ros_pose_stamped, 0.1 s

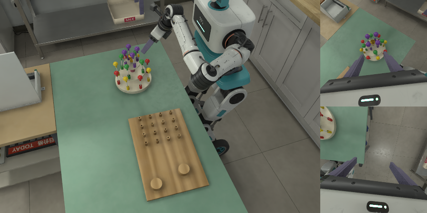R 370 -420 232, 0 0 -100, 0 -100 0, 128. L 433 35 298, 36 -36 -86, -69 -72 1, 76. Base. Camera 676 1048 1148, -18 -59 -79, -96 29 0
right_pose: {position: {x: 0.3701, y: -0.4199, z: 0.2317}, orientation: {x: -1.000, y: 0.000, z: 0.000, w: 0.001}}
right_gripper: {position: 0.1280}
left_pose: {position: {x: 0.4331, y: 0.0345, z: 0.2979}, orientation: {x: 0.896, y: -0.356, z: 0.244, w: 0.103}}
left_gripper: {position: 0.0757}
base: {forward: 0.0000, left: 0.0000, turn_left: 0.000}

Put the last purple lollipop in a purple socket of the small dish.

right_pose: {position: {x: 0.3701, y: -0.4202, z: 0.2318}, orientation: {x: -1.000, y: 0.000, z: 0.000, w: 0.000}}
left_pose: {position: {x: 0.4173, y: 0.0420, z: 0.2852}, orientation: {x: 0.890, y: -0.358, z: 0.261, w: 0.106}}
left_gripper: {position: 0.1065}
